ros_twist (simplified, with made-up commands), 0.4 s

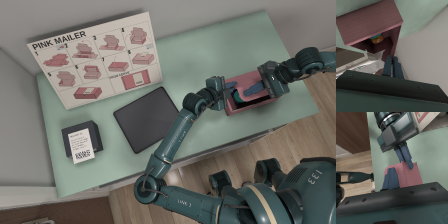R 423 75 180, 0 62 -78, 100 6 5, 0. L 476 99 137, 29 -85 -43, 82 -1 58, 5. Base. Camera 188 422 958, 29 -7 -95, -25 -97 0

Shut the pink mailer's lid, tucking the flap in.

right_twist: {linear: {x: -0.018, y: -0.002, z: -0.096}, angular: {x: 0.05, y: -0.47, z: -0.02}}
right_gripper: {position: 0.000}
left_twist: {linear: {x: -0.034, y: -0.002, z: -0.032}, angular: {x: 0.03, y: -0.52, z: 0.00}}
left_gripper: {position: 0.000}
cmd_vel: {linear: {x: 0.000, y: 0.000}, angular: {z: 0.000}}
